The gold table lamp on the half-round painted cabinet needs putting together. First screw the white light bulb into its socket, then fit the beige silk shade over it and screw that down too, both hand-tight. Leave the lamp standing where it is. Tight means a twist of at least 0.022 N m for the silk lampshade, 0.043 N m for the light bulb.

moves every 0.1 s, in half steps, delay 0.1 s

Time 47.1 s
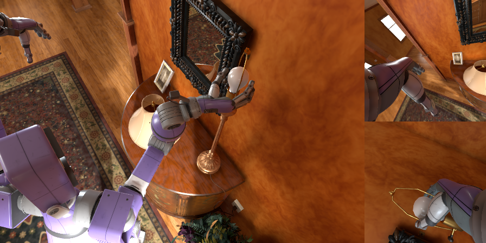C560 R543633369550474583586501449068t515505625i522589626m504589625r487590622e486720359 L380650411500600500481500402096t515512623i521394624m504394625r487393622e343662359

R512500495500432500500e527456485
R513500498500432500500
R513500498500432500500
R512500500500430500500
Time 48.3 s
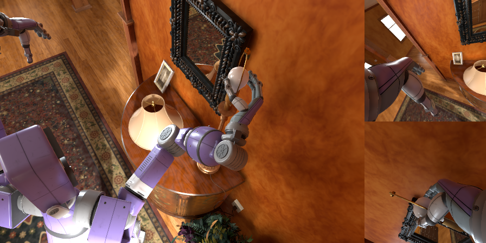C560 R545633368465474590593500537057t515510625i521582626m504582626r487579622e498700350 L380650411500600500481500402096t515512623i521394624m504394625r487393622e343662359

Rt500507499i500496499m500498499r500498499
R498500499500516500500i500495500m500497500r500498499
R494502499498544499500t500506500m500497500r500498500
R488502498498562499500t500507500
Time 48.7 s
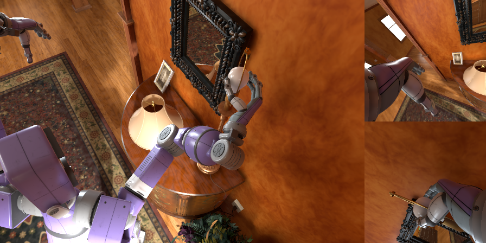C560 R545633368472474593596500529055t515511624i521580625m504581625r487576621e497701351 L380650411500600500481500402096t515512623i521394624m504394625r487393622e343662359

R487500499500568500500
R487500502502568501500
R487500502500568500500
R488500505500568500500
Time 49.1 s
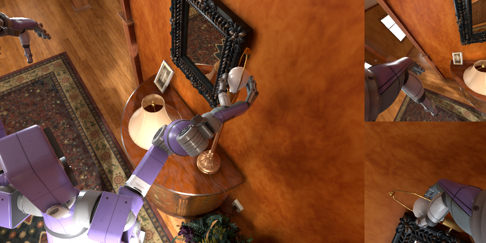C560 R544633368520475595598500479054t516511624i522580626m504581626r487576622e491712356 L380650411500600500481500402096t515512623i521394624m504394625r487393622e343662359

R489502507500568500500
R489502507500570500500e482534508
R491500508500568500500t499507500r500498499e491522504
R493500508501552498500t499503500i500498500m500499500r500499500
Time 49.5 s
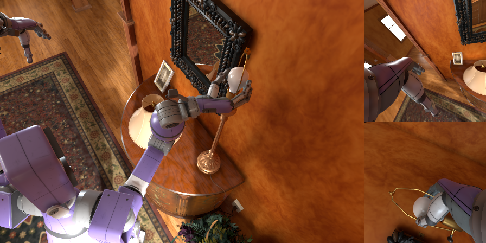C560 R543633368563475574576500435054t516511624i522581626m504581626r487576622e486720359 L380650411500600500481500402096t515512623i521394624m504394625r487393622e343662359

R495500504501524498500t500499500i500501500m500501500r500501500
hold
Rt500498500i500501500m500502500r500502500
Rt500497500i500502500m500502500r500503500
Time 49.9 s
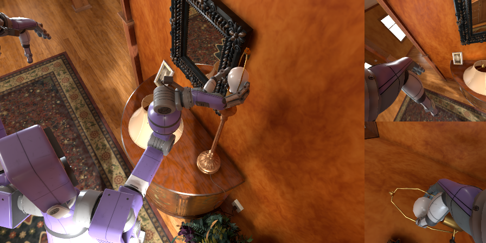C560 R543633369574474562564500423057t515510624i522582626m504582626r487577622e485722359 L380650411500600500481500402096t515512623i521394624m504394625r487393622e343662359

Rt500496500i500503500m500504500r500504500
Rt500495500i500506500m500506500r500510500
Rt500497500r500510500
Rm500502500
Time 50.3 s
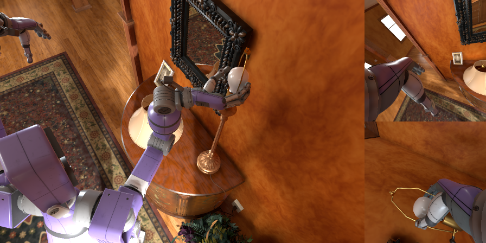C560 R543633369574474562564500423066t515506625i522587626m504588626r487585622e485722359 L380650411500600500481500402096t515512623i521394624m504394625r487393622e343662359

Ri499501500
R504500498499482502500
R509500496499456502500e516492493
R510500490500438500500e522486490
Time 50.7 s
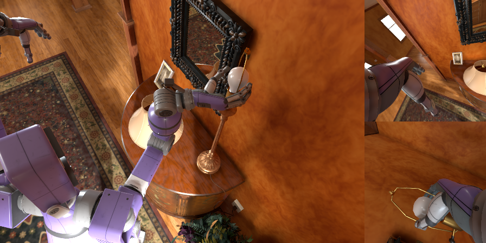C560 R543633369568475569571500429069t515505624i521589626m504589626r487589622e485721359 L380650411500600500481500402096t515512623i521394624m504394625r487393622e343662359

R511500488500432500500e522476490
R511500493500430500500e521466491
R511500497500430500500
R512500500500430500500
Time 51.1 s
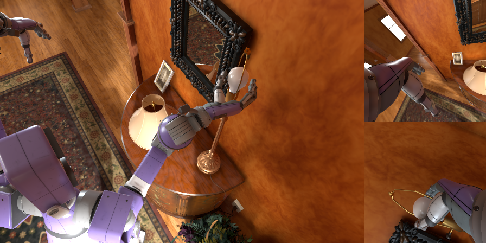C560 R544633368528475592596501471069t515505624i521589626m504588626r487589622e490716357 L380650411500600500481500402096t515512623i521394624m504394625r487393622e343662359

R513498498500432500500e538454473
R513500498500432500500e544456467
R513502501500432500500i500501500
R511502501500448500500t500505500i500495500m500495500r500494500
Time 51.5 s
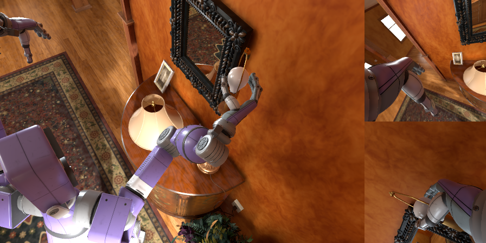C560 R544633368480474595598500520069t515505624i521589626m504588626r487589622e497707352 L380650411500600500481500402096t515512623i521394624m504394625r487393622e343662359

R504500500500474500500i500490500r500490500
Rm500495500r500495500
Rt500504500i500496500m500495500r500496500
Rt500504500i500501500
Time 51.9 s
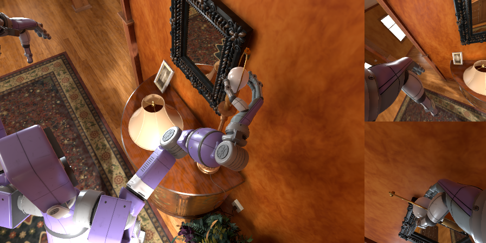C560 R545633368464474590593500538058t515509624i521582626m504583626r487582622e500702349 L380650411500600500481500402096t515512623i521394624m504394625r487393622e343662359

Rt499504500
Rt500502500i500498500r500495500
Rt500506499i500495499m500498499
Rt500506500
Rt500506500m500496499r500498500
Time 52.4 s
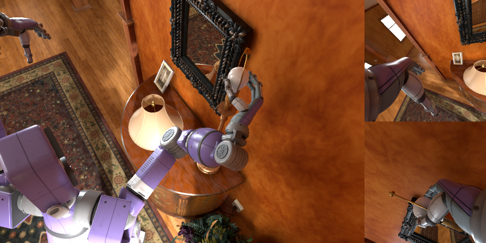C560 R545633368464474590593500537055t515511624i521581625m504581626r487577622e500702349 L380650411500600500481500402096t515512623i521394624m504394625r487393622e343662359

Ri500496500
Rt500507500
hold
R496498500500516500500
R491498500500538500500
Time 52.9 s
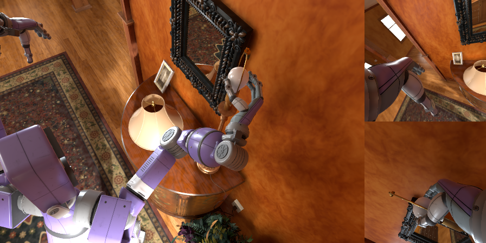C560 R545633368464474590593500537054t515511625i521581625m504581625r487576622e500702349 L380650411500600500481500402096t515512623i521394624m504394625r487393622e343662359

R487498499500554500500t500506500i500497500m500498500
R487498499500556500500
R487500502500558500500
R487500502501558498500
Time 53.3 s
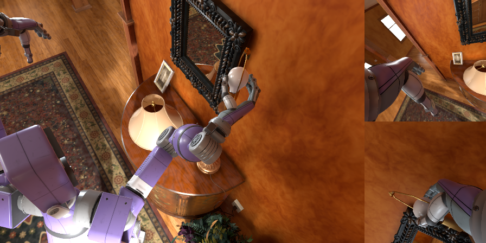C560 R544633368495475597600501505055t515511625i521581625m504581626r487576622e496709353 L380650411500600500481500402096t515512623i521394624m504394625r487393622e343662359

R489498503501552498500
R491498504500548500500
R491498504500546500500
R493500505500544500500
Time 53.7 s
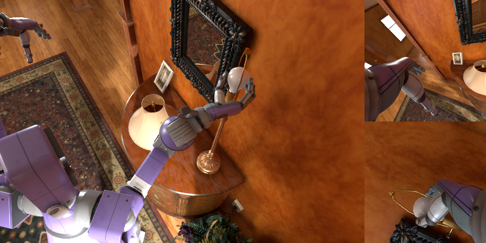C560 R543633368535475590593500464055t515511625i521581626m504581626r487576622e492717356 L380650411500600500481500402096t515512623i521394624m504394625r487393622e343662359

R493500505500544500500
R493500505500544500500
R492500507500544500500
R492500507500542500500
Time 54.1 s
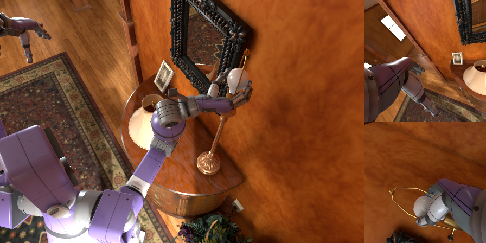C560 R543633368562475574577500436054t516512625i521581626m504581626r487576622e488721358 L380650411500600500481500402096t515512623i521394624m504394625r487393622e343662359

R494500506499532497500
hold
R498500499500504500500
R499500497
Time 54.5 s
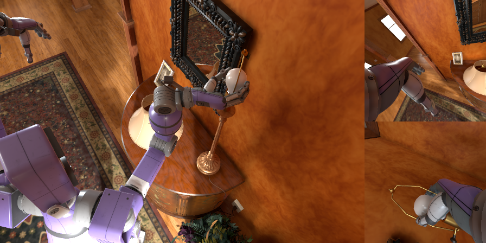C560 R543633369574474562564499423053t516513625i521581626m504581626r487576622e487722358 L380650411500600500481500402096t515512623i521394624m504394625r487393622e343662359

hold
hold
hold
Rt500502500i500497500r500499500
Rt500501500i500499500m500499500r500499500
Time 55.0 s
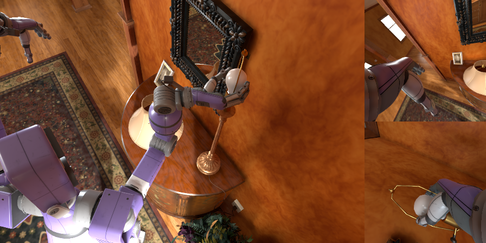C560 R543633369574474562564500423053t516513625i521581626m504581626r487575622e487722358 L380650411500600500481500402096t515512623i521394624m504394625r487393622e343662359

Rt500499500i500501500m500501500r500501500
Rt500498500i500502500m500502500r500502500
Rt500498500i500502500m500503500r500503500
Rt500497500i500502500m500503500r500503500
Rt500494500i500506500m500507500r500510500
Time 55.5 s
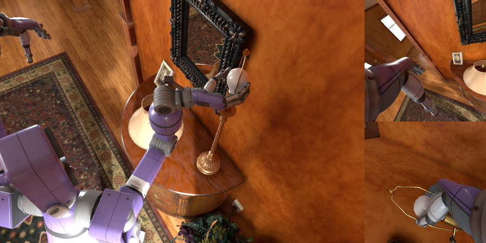C560 R543633369574474562564500423057t516511625i521584626m504583626r487578622e487722358 L380650411500600500481500402096t515512623i521394624m504394625r487393622e343662359

Ri500506500r501512499
Rt499496500m500503500
Ri499500500r500504500
R498502496t499498500i499500500m500501500r500501500e506502497
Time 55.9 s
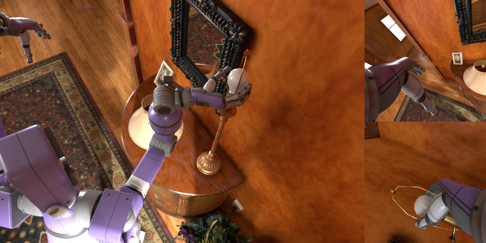C560 R543633369574474562564500423069t516506625i521590626m504589626r488589621e487722358 L380650411500600500481500402096t515512623i521394624m504394625r487393622e343662359

R488504489500498500500
R477508476500494500500t500496500i500503500m500503500r500503500
R464514459500486500500
R460518445500480500500t500495500i500505500m500505500r500506500
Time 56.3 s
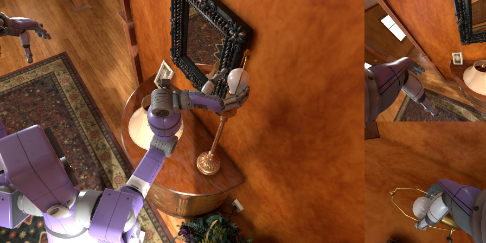C560 R540634366573474563565500424072t515503625i521590626m504591626r488591622e487723358 L380650411500600500481500402096t515512623i521394624m504394625r487393622e343662359

R465520432500472500500t500496500i500505500m500505500
R473520430499468502500t500495499i500505499m500505499r500505500e502482501
R479516440500470500500m500504499
R485510457500478500500i500502500r500502500
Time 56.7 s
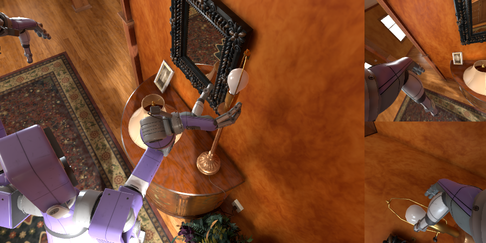C560 R532638353560474576578500438084t515498625i521597626m504596626r487597622e486722359 L380650411500600500481500402096t515512623i521394624m504394625r487393622e343662359

R493506480t500499500m500501500
R498502495499496502500
hold
R502500501500500500500
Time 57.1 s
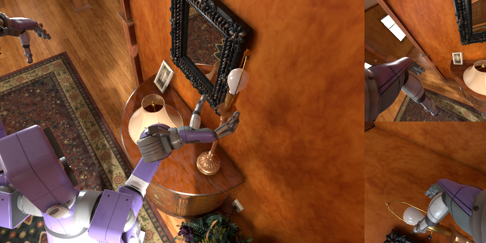C560 R530640348552474582585500447088t515495624i521599625m504599625r487599622e486719359 L380650411500600500481500402096t515512623i521394624m504394625r487393622e343662359

hold
Rt500499500i501501500m500501500r500497500
Rt500496500i502504500m501503501r500479497
Rt500494499i502506499m502506500r501448476
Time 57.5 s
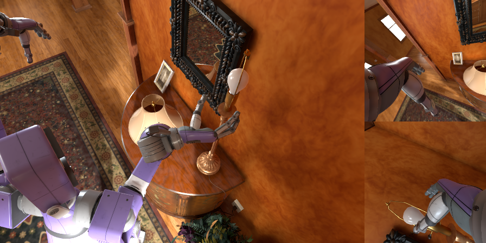C560 R530640348552474582585500447089t515495624i521599626m504599625r487598622e486719359 L380650411500600500481500402096t515512623i521394624m504394625r487393622e343662359

Rt500494499i502505499m502506500r502449456
Rm502505500r505468454
Rr503491471
Rm500501500r500498489
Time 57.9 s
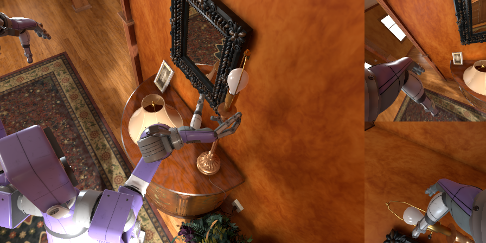C560 R530640348552474582585500447096t515488623i523605625m506605625r490542581e486719359 L380650411500600500481500402096t515512623i521394624m504394625r487393622e343662359

Rr500500494
R496496495503498502500t500502501i500498501m500497500r500500496
R484490484515494506500
R472486473526490510500t500508502i500497501m500497500r500500499
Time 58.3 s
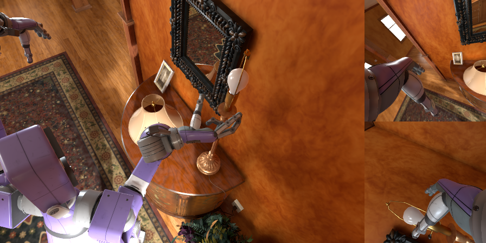C560 R530640348551474582585501447096t515488623i524605625m506606626r490540567e486718359 L380650411500600500481500402096t515512623i521394624m504394625r487393622e343662359

R459492470535490520500t500505501i500495501m500496500
R459508479534496529500t500508501i500491501m500492500
R471538511519512536500m500501500e461510512
R483566539500528537500t501505501i500501500m500499500r500500499e473552510
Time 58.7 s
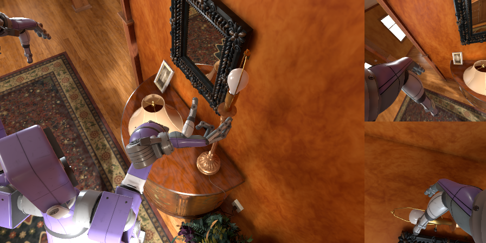C560 R524638343550464579587519454092t515494624i523600626m506602626r490540566e478711362 L380650411500600500481500402096t515512623i521394624m504394625r487393622e343662359

R491584552481540529500t500498500i500501499m500497500r500500499e486582504
R493588553470544520500t500502499i500495499m500489499r499500500e496596495
R488584546464546512500t500505499i500491499m500489499r500500501e503594486
R482582540460546505500i500496500m500495500e506592478
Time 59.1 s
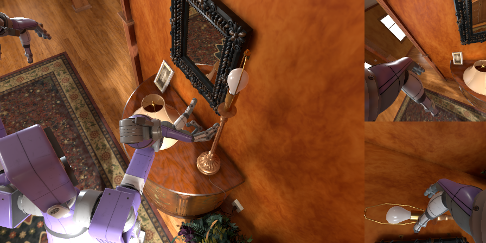C560 R521655351576483563565534432082t515498626i523595626m506595625r490540566e474726362 L380650411500600500481500402096t515512623i521394624m504394625r487393622e343662359

R478580538457544499500t500501499i500499500m500499500e509592473
R485572535461538496500t500504500i500494500m500494500r500500499e512580467
R512572536465530496500t500503500i500497500m500497500e521574463
R541560533477520496500t500505500i500499500e528556463
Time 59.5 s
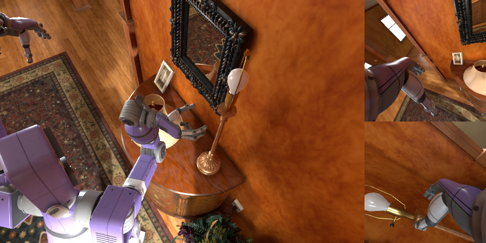C560 R517672358592498538538511408070t515503624i523589625m506589625r490540566e476745357 L380650411500600500481500402096t515512623i521394624m504394625r487393622e343662359

R562542528489510499500t499500500i500499500m500499500e531536469
R568524522t500504500i500497500m500497500r500500501
R559510517t500506500r500500499
R553504516t501500500i500499500m500499500r500501500
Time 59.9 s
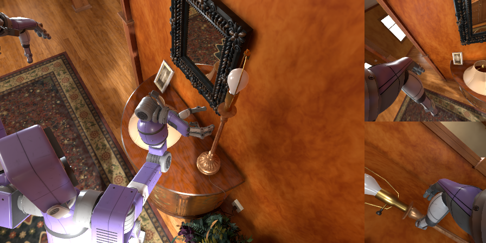C560 R528682364596500529529500404063t515507624i523585625m506585625r490540566e482753351 L380650411500600500481500402096t515512623i521394624m504394625r487393622e343662359

R547500515t500502500i500498500m500498500r500500501e507496499
R543498513t500505500i500497500m500497500r500500501e504494500
R535498511t499500500i500499500m500499500
R524498507t500504500i500495500m500495500
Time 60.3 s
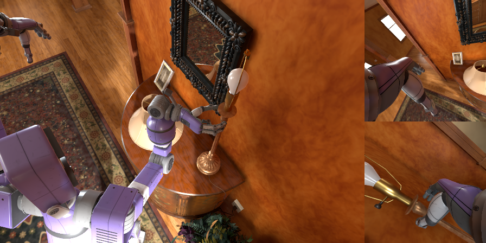C560 R539682367596500530530500404056t515511625i523583625m506582625r490540566e484753350 L380650411500600500481500402096t515512623i521394624m504394625r487393622e343662359

R511500504t500508500i500490500m500490500
Rt500511500i500488500m500488500
R500500500t500511500i500488500m500488500
Rt500510500i500488500m500488500
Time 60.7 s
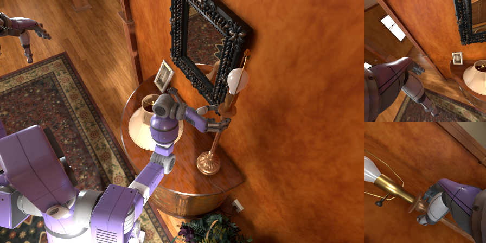C560 R542682368595500530530500405039t515519625i523573626m506573625r490540566e486752350 L380650411500600500481500402096t515512623i521394624m504394625r487393622e343662359

Rt500510500i500500499m500490500
Rt500502499i500497499m500499499
Rt501511497i499493498m500497498r500500498
Rt502518494i499487497m499492495r500500497
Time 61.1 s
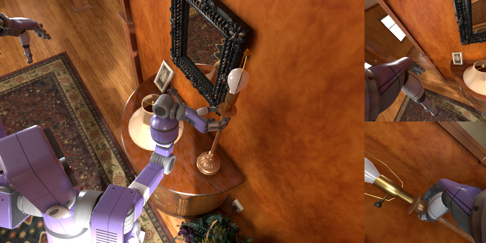C560 R542682368595500530530501405027t515525625i524569625m506566626r490540566e486752349 L380650411500600500481500402096t515512623i521394624m504394625r487393622e343662359

Rt502521493i498486496m499489495r500500497
Rt502521493i498485496m499488495r500500497
Rr500500497
Rr500500497
Rm500489496r500500497
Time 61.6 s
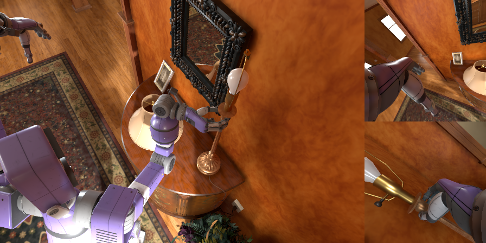C560 R542682368595500530530501405025t515527624i523568625m506565625r490540562e486752349 L380650411500600500481500402096t515512623i521394624m504394625r487393622e343662359

hold
Rr500501497
R499496502
R499492502
R499488502r500501499
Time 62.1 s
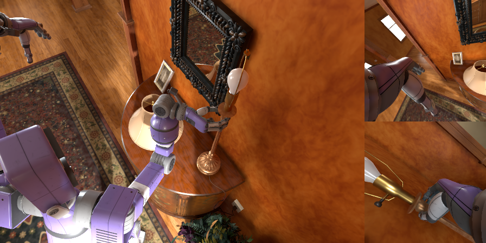C560 R542682368595500530530500405025t515527624i523568625m506565625r490541557e486752350 L380650411500600500481500402096t515512623i521394624m504394625r487393622e343662359

R497484501498500499500
R496480500
R497478498t506523494r500501499
R497480498
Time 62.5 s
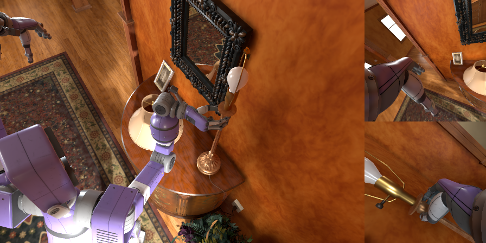C560 R542681369595501530530500405025t511525624i523567625m506565625r490542556e486750351 L380650411500600500481500402096t515512623i521394624m504394625r487393622e343662359

R498486499t512524494i499488497
hold
R497490498t509524493i499489497
hold
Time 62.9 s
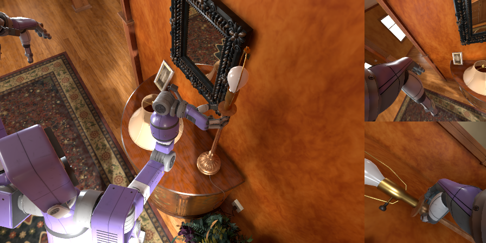C560 R542679369595501530530500405026t508524624i523565625m506565625r490543556e486749351 L380650411500600500481500402096t515512623i521394624m504394625r487393622e343662359

hold
hold
hold
hold
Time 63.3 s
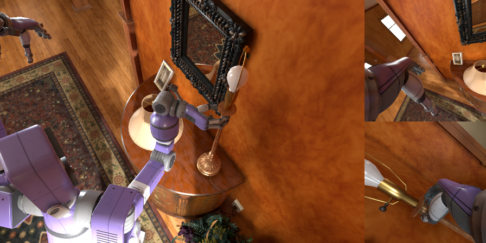C560 R542678368595500530530500405026t507524624i522565625m506566625r490543556e486749351 L380650411500600500481500402096t515512623i521394624m504394625r487393622e343662359

hold
hold
R495492497
R493490496
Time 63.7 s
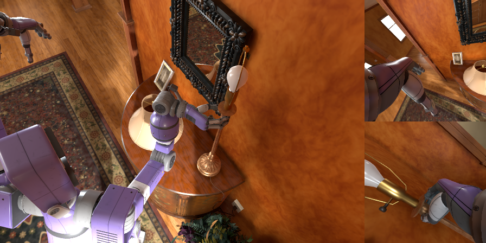C560 R542678368595500530530500405026t507524624i522565625m506566625r490543556e486749351 L380650411500600500481500402096t515512623i521394624m504394625r487393622e343662359

R488488493
R484490491
R482486487
R482488487
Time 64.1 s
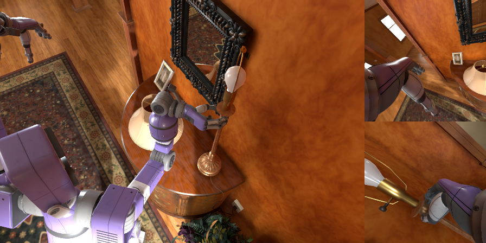C560 R541678368595500530530500405026t507524624i522565625m506566625r490543556e485749352 L380650411500600500481500402096t515512623i521394624m504394625r487393622e343662359

R484490488
R483494490
R484494488
R484494488
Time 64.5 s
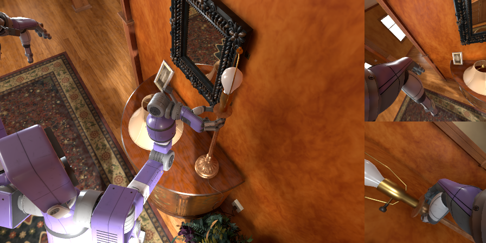C560 R538677365595500530530500405026t507524624i522565625m506566625r490543556e484749352 L380650411500600500481500402096t515512623i521394624m504394625r487393622e343662359

R484494491
R486492492
hold
hold
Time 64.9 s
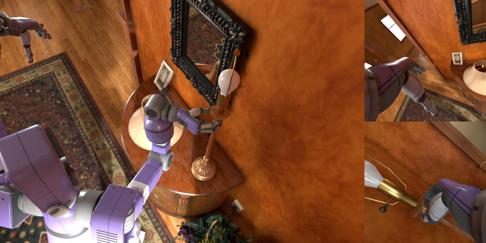C560 R535677363595500530530500405026t507524624i522565625m506566625r490543556e483750352 L380650411500600500481500402096t515512623i521394624m504394625r487393622e343662359

hold
hold
hold
R495490497
